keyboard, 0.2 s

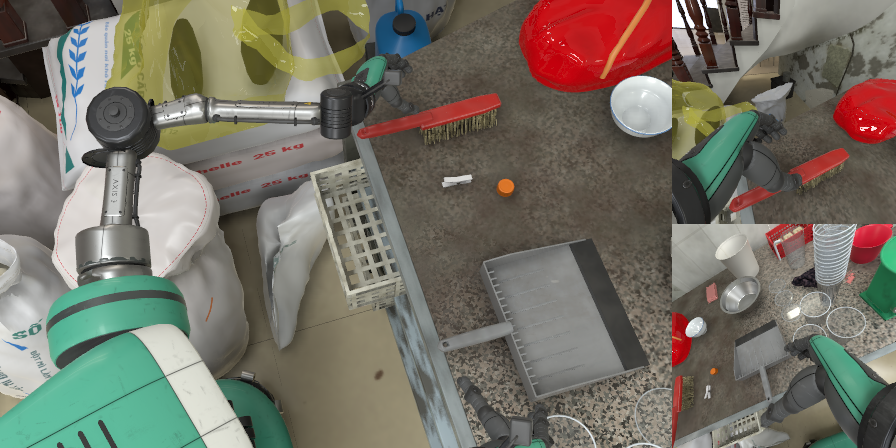R 168 964 147, -7 62 78, 86 44 -27, 96, tips 15 -12 123, 21 106 124, 4 106 125, -13 107 122, -28 104 102. L 72 1094 713, 65 75 12, 15 3 -99, 66, tips 15 -6 125, 21 -87 126, 4 -87 125, -12 -88 122, -27 -90 109. Camera 2001, -5 92 38, 100 5 0

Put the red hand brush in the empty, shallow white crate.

L> d33 f16 s1 k1 q4 j1
